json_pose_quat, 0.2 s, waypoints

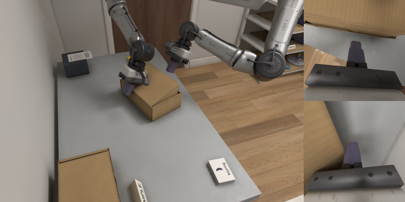R 587 -164 68, 45 -14 -88, 84 -27 47, 0. L 400 -69 109, 48 -16 -86, -31 -95 0, 0. Base. Camera 1106 327 633, -62 -43 -66, -58 82 1
{"right": {"position": [0.587, -0.164, 0.068], "rotation": [0.197, 0.783, 0.572, 0.143], "gripper": 0.000}, "left": {"position": [0.400, -0.069, 0.109], "rotation": [0.041, 0.954, -0.151, 0.257], "gripper": 0.000}, "base": [0.000, 0.000, 0.000]}

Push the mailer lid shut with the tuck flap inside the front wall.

{"right": {"position": [0.589, -0.165, 0.058], "rotation": [0.201, 0.782, 0.571, 0.146]}, "left": {"position": [0.423, -0.027, 0.131], "rotation": [0.039, 0.945, -0.223, 0.237]}}
